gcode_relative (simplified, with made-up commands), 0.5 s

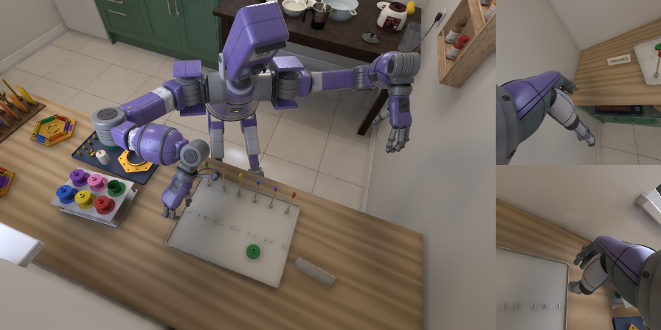R 522 -245 145, -1 -1 -100, 65 -76 0, 38, tips 15 20 124, 24 73 125, 6 73 125, -10 40 66. L 413 440 301, 0 0 -100, -100 0 0, 96, tips 15 12 123, 21 -106 124, 4 -106 125, -13 -107 122. Base. Camera 904 -128 944, -55 13 -83, 15 99 5

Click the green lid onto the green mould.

T1 G91 G1 X61.3 Y105.3 Z-3.8 A0.0 B-0.1 C5.8 S37.4
